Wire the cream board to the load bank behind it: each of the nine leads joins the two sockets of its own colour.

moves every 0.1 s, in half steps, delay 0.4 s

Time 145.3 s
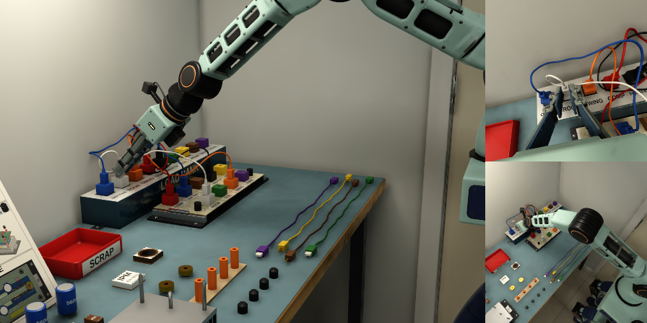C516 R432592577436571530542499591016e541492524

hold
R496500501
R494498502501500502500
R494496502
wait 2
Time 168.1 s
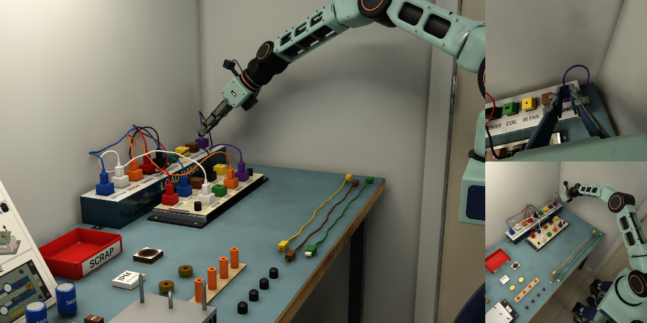C516 R473591666436571530542500591016e574507588

R502532496
R503536498
R505534496496500495500
R505538496
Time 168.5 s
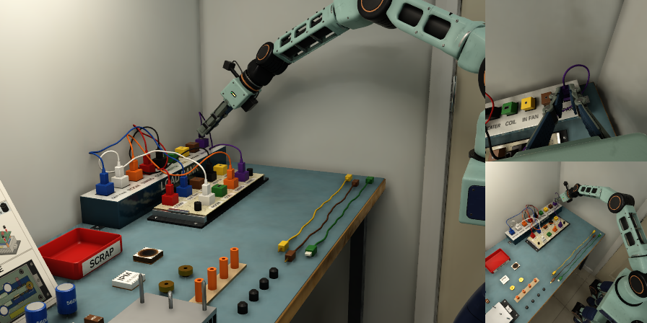C516 R473591666436571530542500591016e574508588

R505542496494498492500
R506548498
R497506502500500500500
hold
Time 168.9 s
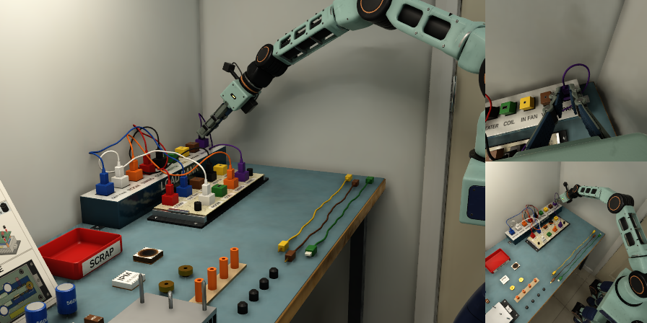C516 R473593666436570530542499591016e574508588

hold
hold
hold
hold
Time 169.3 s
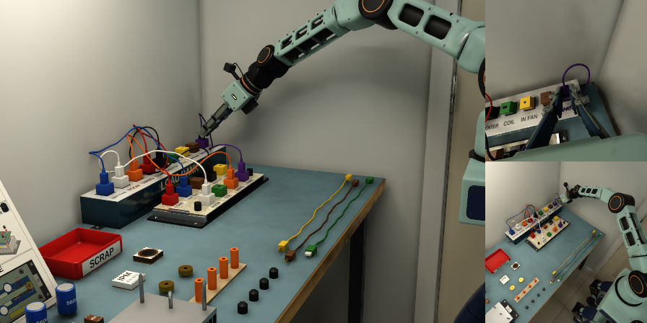C516 R473593666435570530542500591016e575508589

R497502502
R495498504501500502500
hold
hold
R500500500500500500500
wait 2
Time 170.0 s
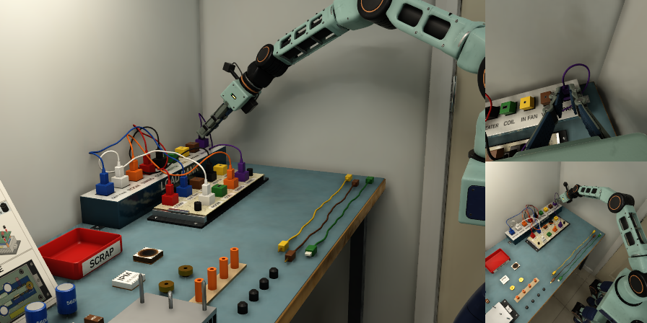C516 R473593666436571530542500591016e575508589

hold
R500500500500500500510
hold
hold
hold
